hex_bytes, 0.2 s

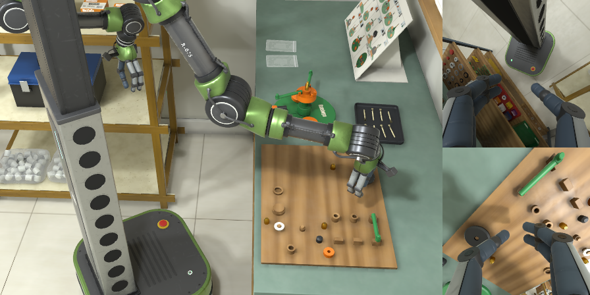R 382 1174 1065, -1 100 1, -64 0 -77, 22, tips 0 -20 146, 12 19 147, -12 19 147. L -313 1157 1514, 9 92 -39, -63 36 69, 49, tips 0 34 146, 12 -32 146, -12 -33 147. Base. Camera 2118, -1 69 72, 100 1 0

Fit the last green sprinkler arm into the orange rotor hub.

95588882C7F57F5B71D408008008008008008008008008008008008008008008009AE800800800800800800800800800800800800
